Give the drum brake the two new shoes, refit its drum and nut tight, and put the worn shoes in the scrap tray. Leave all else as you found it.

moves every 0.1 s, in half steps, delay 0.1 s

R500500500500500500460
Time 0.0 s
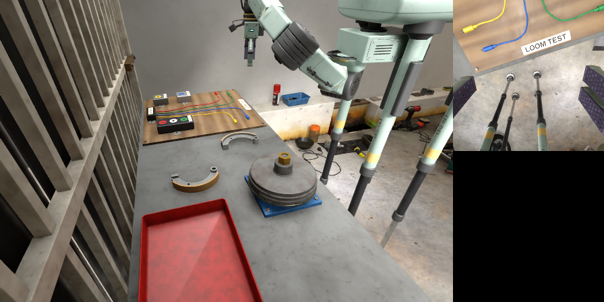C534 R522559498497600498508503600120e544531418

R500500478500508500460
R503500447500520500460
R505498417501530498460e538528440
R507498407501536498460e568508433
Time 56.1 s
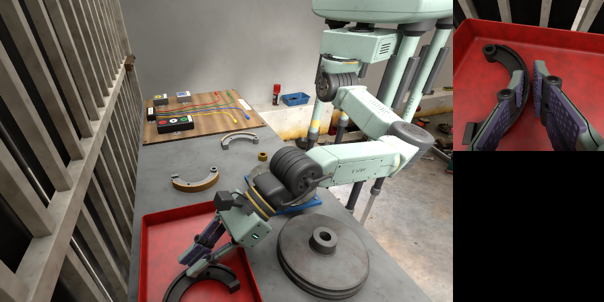C534 R482601311425557466458500591015e606582374

R500502500
hold
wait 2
R500478500
R503452503502502496528
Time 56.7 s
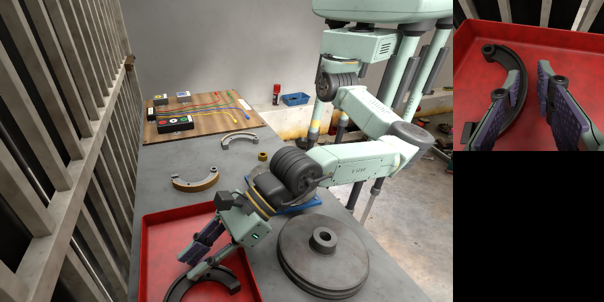C534 R482601311425557466458500591022e607582374

R519434517505504489500
R538436529509504480500
R558450542512506472500
R571460554513508471500
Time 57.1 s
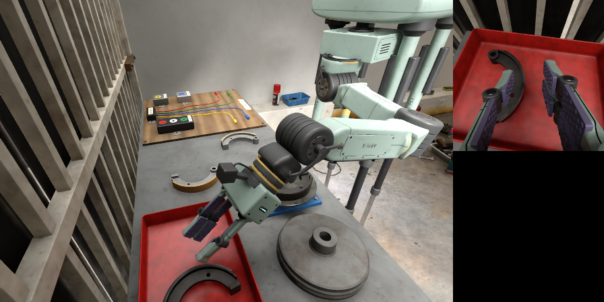C534 R487588316431566470461500592040e607572373

R580472558513508469500
R581480560513508469500
R584486564511508468500
R586490563511506468500
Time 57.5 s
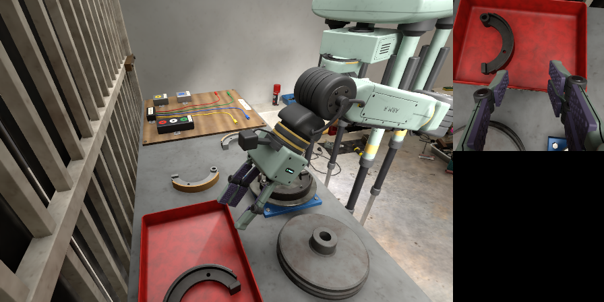C534 R504583328446582480466500594050e615561375

R586494563511506468500
R583498561511508468500
R584502562512508466500
R583506561511508468500
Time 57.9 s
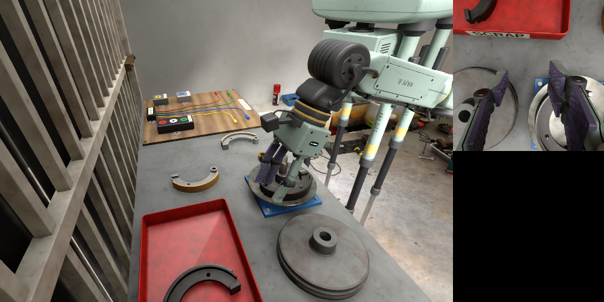C534 R522581342465593489471501596050e623553379

R571514552510506472500
R554518541508504477500
R530512521505502487500
R510506507502502494500
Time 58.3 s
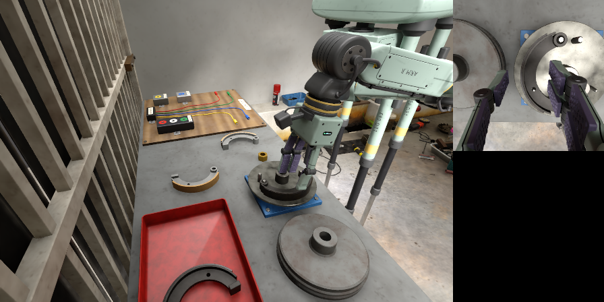C534 R535584352482598495474501597050e629549382

R502502501
hold
R500504500500500500494
R500524500
